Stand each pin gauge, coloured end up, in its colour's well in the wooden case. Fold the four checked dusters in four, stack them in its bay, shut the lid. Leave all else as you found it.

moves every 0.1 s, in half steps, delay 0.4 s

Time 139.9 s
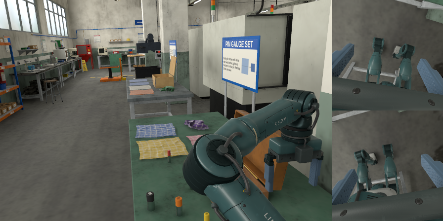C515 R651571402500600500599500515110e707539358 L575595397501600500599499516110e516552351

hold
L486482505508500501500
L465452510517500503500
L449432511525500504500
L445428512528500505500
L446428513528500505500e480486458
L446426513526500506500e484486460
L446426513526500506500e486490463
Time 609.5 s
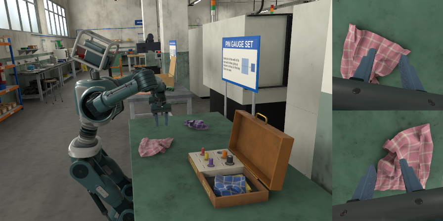C515 R486617604500600500404500473054e475542532 L479618659500600500599500513041e449557728

R482488513500462500500 L495498513500508500500e490498507
R482490510500462500500 L494498512500508500500e490502510
R484490511500464500500 L496498512500508500500e490502510
R482490513500464500500 L496496512500510500500
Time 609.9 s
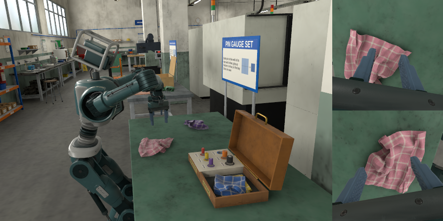C515 R483615607500600500415500448088e476542534 L478618662500600500600500507041e447556730

R482490513500462500500 L496496512500510500500
R484490511500462500500e501494512 L495498513500508500500
R484490511500462500500 L496498512500508500500
R482488513500462500500 L496498512500508500500
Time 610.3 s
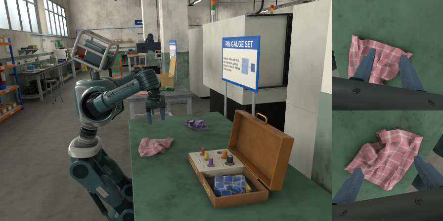C515 R479613609500600500430500429088e477541536 L477617664500600500600500501041e444557732

R482490513498464501500 L496498512500508500500
R482490513498464501500 L495498513500508500500
R482490513500462500500 L495496513500508500500
R484490511500462500500 L495496511500508500500
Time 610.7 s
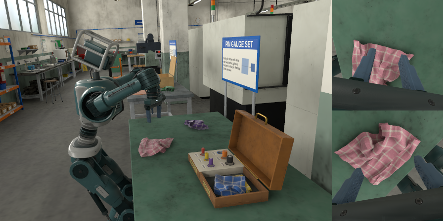C515 R476611611500600500452500412088e477541539 L476617667500600500600500495041e442557734

R484490511500462500500 L495498511500510500500
R484490511500464500500e502496513 L496498512500510500500
R482490513500464500500e502494513 L495498513500508500500
R484490511500466500500e502496513 L495498511501508502500
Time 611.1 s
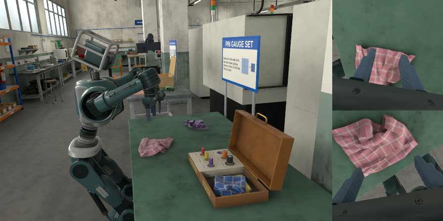C515 R472608614500600499478500402088e478541541 L475616670500600500599500489041e440558736

R490494507501478502500 L497500507
R497498502 L500500503
R500500500500498500500
hold
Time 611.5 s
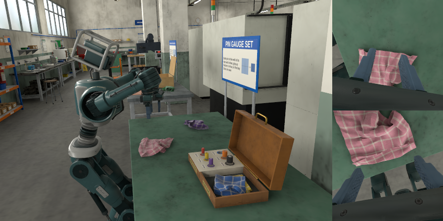C515 R468606617501600500505500400088e479540544 L474616672500600500598500482041e437558738

hold
hold
R505506497500516500460
R508514494500530500460
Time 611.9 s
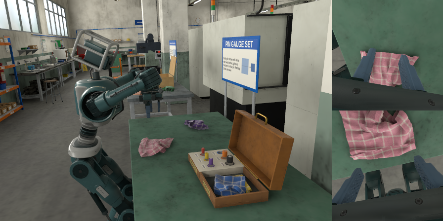C515 R468606617500600500512500401088e479541544 L474616673500600500598500481041e437558738

R511518492500536500460
R510518490500536500464
R509516491500536500500
R510516493500536500500
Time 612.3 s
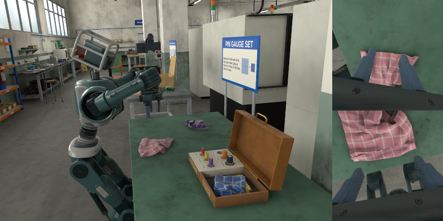C515 R469608616500600499499500400073e479541544 L474616673500600500598500481041e437558738

R511516492500536500500e495496493
R511516492500536500500
R509516491500536500500
R510516493500536500500
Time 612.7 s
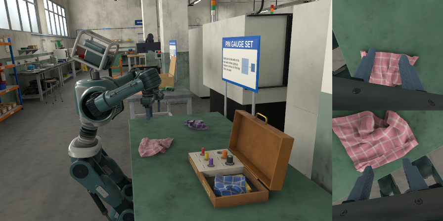C515 R471611615500600499472499404042e479542542 L474616673500600500598500481041e437558738

R511518492500536500500
R511518492500536500500
R509516491500536500500
R509516491502536499500
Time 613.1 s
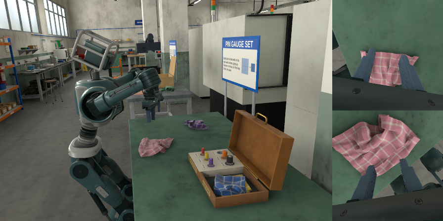C515 R473614613500600499451499413042e478541541 L474615673500600500598500481041e437558738

R510516493502534499500
R511518492500534500500e499498498
R511518492500536500500
R509516491500536500500
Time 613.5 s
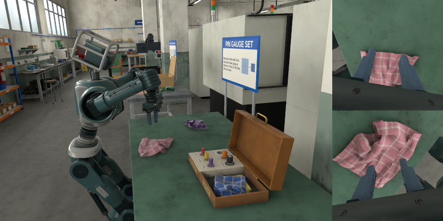C515 R475618611500600500429500429042e478542540 L474616673500600500598500481041e437558738

R509516491500536500500
R511516492500536500500
R511516492500536500500
R509518491500536500500
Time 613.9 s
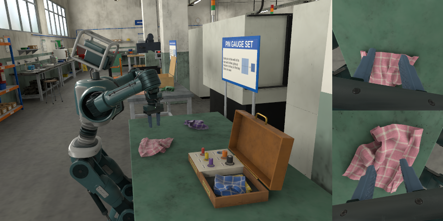C515 R477621610500600500414500450042e478542539 L474616673500600500598500481041e437558738

R508520494500534500500
R508522494500534500500e501500504
R508522494500536500500
R508522497500536500500
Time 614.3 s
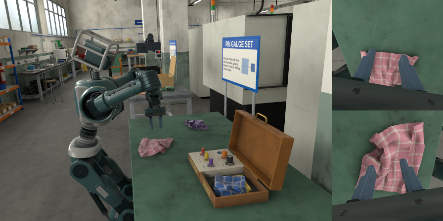C515 R479625608500600500403500474042e478544538 L474616673500600500598500481041e437558738

R507524495500534500500
R507524495500534500500
R508522494500536500500
R508522494500536500500
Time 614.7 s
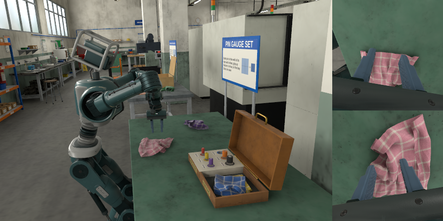C515 R481630607499600500400499500042e479544539 L474616673500600500598500481041e437558738

R507524495500534500500
R507524495500534500500
R507522495499536498500
R508524494499536498500
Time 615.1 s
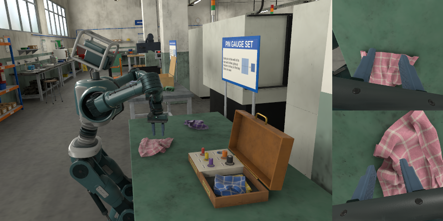C515 R482635606499600500403499526042e480546539 L474615673500600500598500481041e437558738

R507524495500534500500e503504505
R507524495500534500500
R507522495500536500500
R507520495500534500500
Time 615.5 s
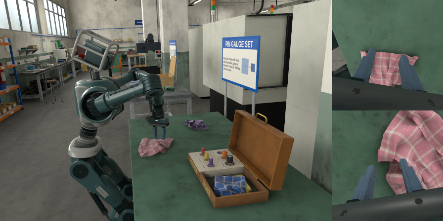C515 R484640604500600499413500550042e481548539 L474615673500600500598500481041e437558738

R505514497502520499500
hold
R500500500500500500500
hold
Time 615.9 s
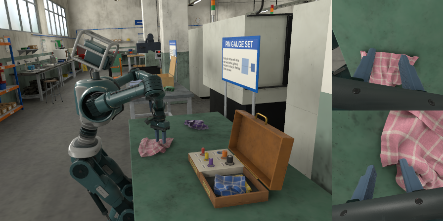C515 R485645603500600499429500570042e482550540 L474616673500600500598500481041e437558738

hold
R501514502
R502528503
R501534504
R501532504
R501532504e509528506
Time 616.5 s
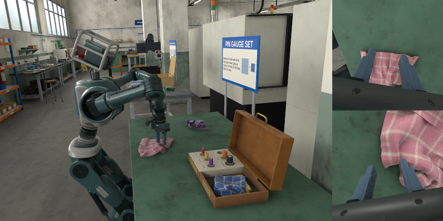C515 R485646603500600500431500572042e482551541 L474616673500600500598500481041e437558738

R502532503e509540499
R501520502e505528497
hold
hold
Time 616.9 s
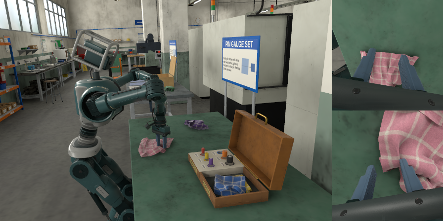C515 R486653604500600500431500572042e484556543 L474615673500600500598500481041e437558738

hold
R500500500500500500460
R500500500500500500460
R500500500500500500460
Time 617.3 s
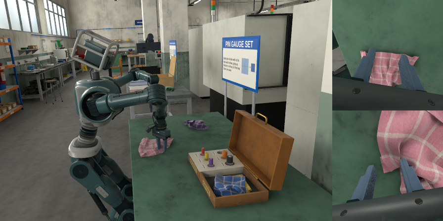C515 R486656604500600500431500572042e485559542 L474616673500600500598500481041e437558738

hold
hold
hold
hold
hold
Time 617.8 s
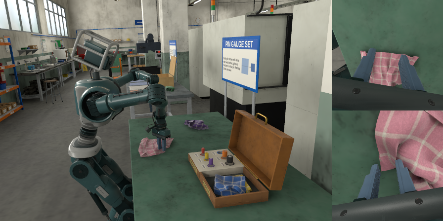C515 R486656604500600500431500572019e485559542 L474616673500600500598500481041e437558738

hold
hold
hold
hold
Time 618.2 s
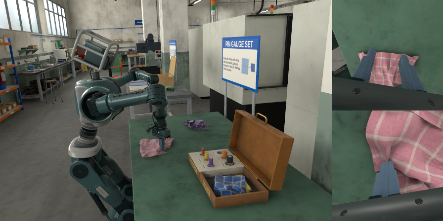C515 R486656604500600500431500572000e485559542 L474616673500600500598500481041e437558738

hold
R495476496500488500500 L497514485499492498500
R487450492502474499500 L493528469499484498500
R486438490502468499500 L490536461500482500500
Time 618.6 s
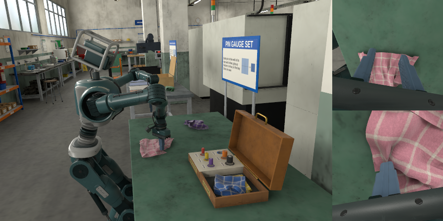C515 R486656604500600500431500572000e485559542 L474616673500600500598500481041e437558738

R486444490500470500500 L489534464502482499500
R491464494498482501500 L494522477
L497508492
hold
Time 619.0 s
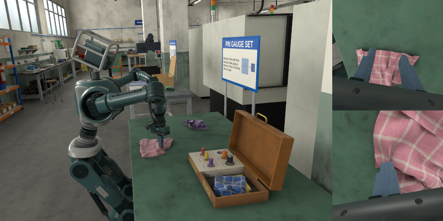C515 R484648603500600501421500561000e482555538 L473620668500600500599500489041e441559736

R500502500500500500500
hold
R500500500
hold
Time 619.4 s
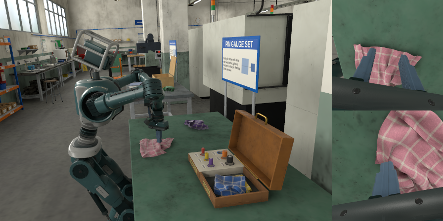C515 R483643603500600500416500555000e481552537 L472623665500600500600500494041e444560734

L501498502
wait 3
R495496496500486500538 L501508487500496500497
R491490491500472500500 L500516476500492500500
R490488490500466500500 L499522471500490500500
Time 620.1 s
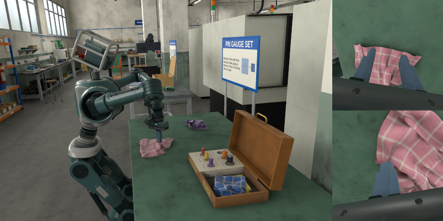C515 R483643603500600500416500555000e481552537 L472623665501600500600500494041e443560734

R490488490500466500500 L501520473499490498500
R489488491500466500500e492486489 L499520474497490500500
R490488490500468500500 L499520471498490501500
R490490490500468500500 L499520471500490500500
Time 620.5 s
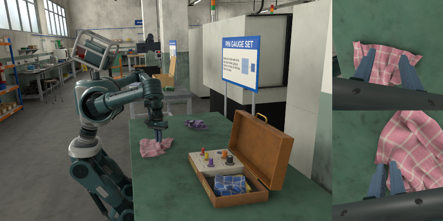C515 R481641601500600500407500538023e480552535 L472626660500600501600500500041e447561731

R491488491500466500500 L499520471500490500500
R489488491499466498500 L499520474500490500500
R489488491499466498500 L499520474500490500500e522502472
R490488490500468500500 L501520473500492500500
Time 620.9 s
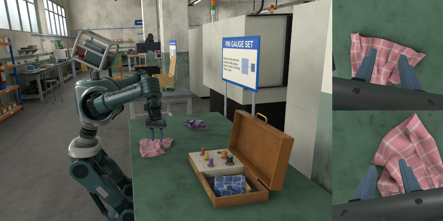C515 R479639599500600500402500517038e479550532 L472630655500600500600500506038e452563727

R491490491500470500500 L501518473500492500500
R494494495500480500500 L499512484
hold
L500500500
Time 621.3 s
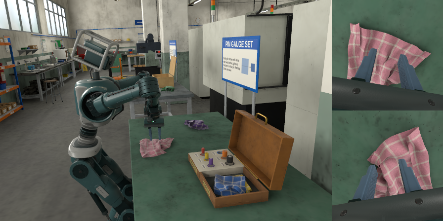C515 R477636597501600500400501492038e477549530 L471634649500600500599500513038e456564721

hold
R500504500 L500504500
R497524500 L496524501
R496546501498500501500 L490546502499500498500
R496558501 L488558504
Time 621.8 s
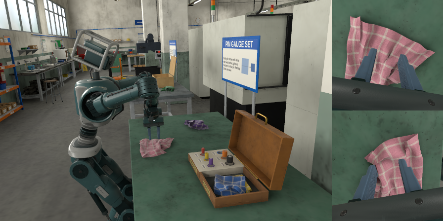C515 R476636597501600500401501484038e477549529 L471636647500600500599500515038e458564720

R496558501498502501500e517526517 L488558504
R497554500e515524514 L491554501
R497548500e512526511 L496548501
R498546501e511530509 L500544500
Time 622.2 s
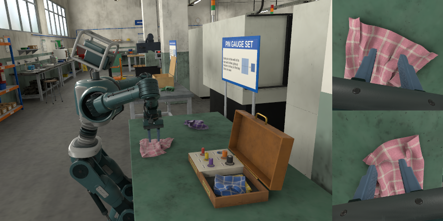C515 R475642597500600500401500484038e479553531 L470642648500600500599500515038e458569720

R500544500e510534503 L501542502
R500528500e505528497 L501526502
R500510500e502512496
Re500500497
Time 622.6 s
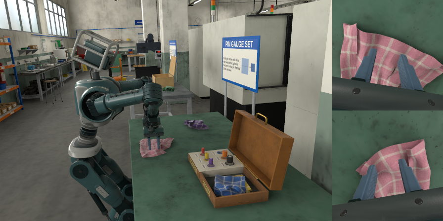C515 R475654597500600499401499484038e482559534 L468654648500600500599500515038e459575719

hold
hold
R500500500 L502502499
R500504500 L500504500
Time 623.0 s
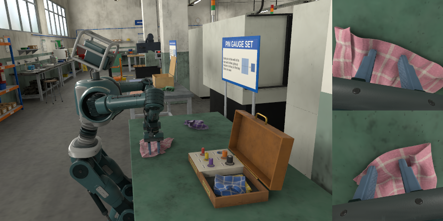C515 R475658597500600499401500484038e483563534 L469657648500600499599500515038e459577719

R500506500 L500506500
R500506500 L500506500
R500504500 L500506500
R500504500 L500506500
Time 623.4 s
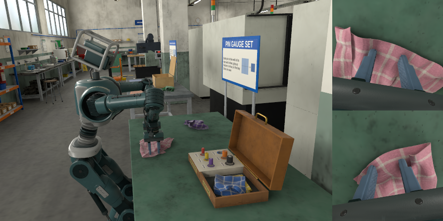C515 R475658597500600499401500484038e483563535 L469658648500600499599500515038e459577718

R500504500 L500506500
R500504500
R500504500501500502500
hold
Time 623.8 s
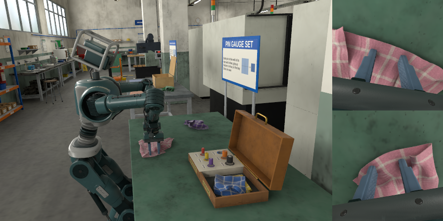C515 R475659597500600499401500484038e483563535 L469659648500600499599500515038e459578718

hold
R500504500500500500490 L500506500500500500490
R500504500500500500490 L500504500500500500490
R499504498500500500490 L500504500500500500490
R499506498500500503490 L500504500500500500490
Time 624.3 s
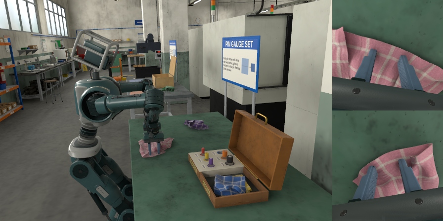C515 R475659597500600500401500484038e483564534 L468659648500600499599500515038e459578718

R499506498500500503490 L500504500500500500490
R499504498498500501491 L501506502500500500491
R499504498500500500492 L501506502502500499491
R499506498500500500495 L501504502502500499495
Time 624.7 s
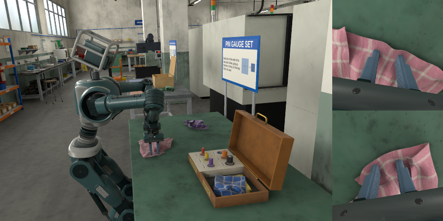C515 R475659597500600500401500484022e483564534 L468659648500600499599500515023e459578718

L500504500500500500500
hold
L500506500
R500504500
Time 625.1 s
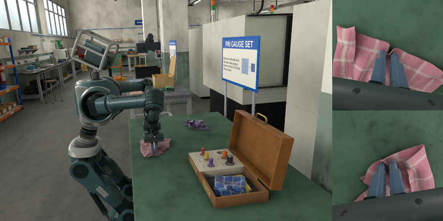C515 R475659597500600500401500485004e483564534 L468659648500600500599500515005e459578718

hold
R500506500 L501504502
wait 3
R500504500 L500506500
hold
hold
R500506500
L501504502
hold
R500504500
L500506500
hold
R500506500
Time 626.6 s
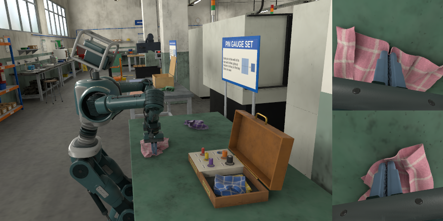C515 R475659597500600500401500485003e483564534 L468659648500600500599500515003e459578718

L501504502
hold
hold
R500504500 L500506500
hold
hold
R500506500
hold
L501504502
hold
R499504498 L500506500
hold
hold
R500506500
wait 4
R500504500 L501504502
hold
L500506500
R500506500
hold
hold
hold
R500498500 L501498502
R500492500 L500492503
R500488500501498502500 L500486503
R500482500 L498482501
R506468501 L504468502
